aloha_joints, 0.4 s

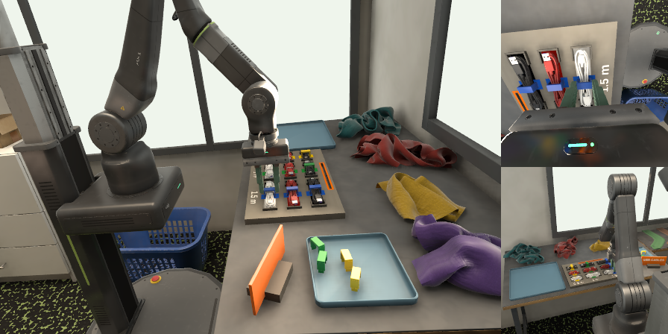R joints 7 38 101 0 41 82, 471 -119 43, 0 0 -100, -100 -1 0, 28. Torso joints 422. Base. Camera 510 -841 433, -10 90 -41, 99 6 -11
[0.128, 0.662, 1.769, -0.003, 0.709, 1.439, 0.25, 0.422, 0.000, 0.000, 0.000]

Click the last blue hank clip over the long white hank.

[0.129, 0.698, 1.773, -0.002, 0.669, 1.438, 0.00, 0.422, 0.000, 0.000, 0.000]
